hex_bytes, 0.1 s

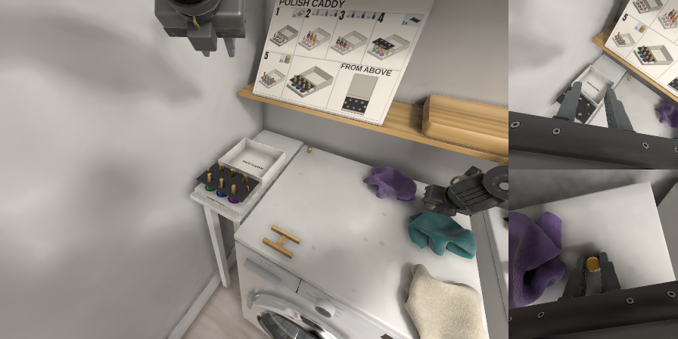R 578 538 444, 28 81 51, 87 0 -48, 19. L -64 88 428, 4 63 78, 100 1 -5, 35. Base. Head -3 41. Camera 557, 0 66 75, 100 0 0

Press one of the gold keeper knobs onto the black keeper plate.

800800800800800800EA3800800800800800800AE8800800800800800
